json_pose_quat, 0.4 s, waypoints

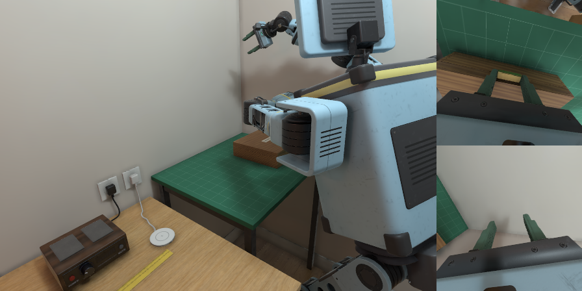R 715 -2 1406, 83 36 -43, 40 16 90, 59. L 456 -113 933, 17 6 -98, -37 93 -1, 50. Base. Camera -427 718 1411, 84 -38 -37, -44 -90 -6
{"right": {"position": [0.715, -0.002, 1.406], "rotation": [0.290, 0.471, 0.703, 0.447], "gripper": 0.059}, "left": {"position": [0.456, -0.113, 0.933], "rotation": [0.087, -0.189, 0.978, 0.011], "gripper": 0.050}, "base": [0.000, 0.000, 0.000]}

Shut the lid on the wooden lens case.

{"right": {"position": [0.716, -0.002, 1.406]}, "left": {"position": [0.457, -0.112, 0.934], "rotation": [0.084, -0.193, 0.978, 0.013], "gripper": 0.040}}
